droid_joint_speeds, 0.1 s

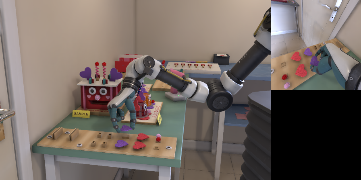R joints 25 21 97 52 -87 -4, 525 -225 49, -15 38 -91, 93 38 0, 23, tips 15 21 124, 15 73 125, 7 44 68, -10 41 61, -22 40 55. Torso joints 360. Base. Camera 625 689 434, -14 -95 -27, -99 15 0

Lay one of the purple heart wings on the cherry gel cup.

[0.02, 0.00, 0.00, 0.00, -0.02, 0.01, 0.92, 0.000, 0.000, 0.000, 0.000, 0.000, 0.000, 0.000, 0.000, 0.000, 0.000, 0.000, 0.000, 0.000, 0.000, 0.000, 0.000, 0.000, 0.000, 0.00]
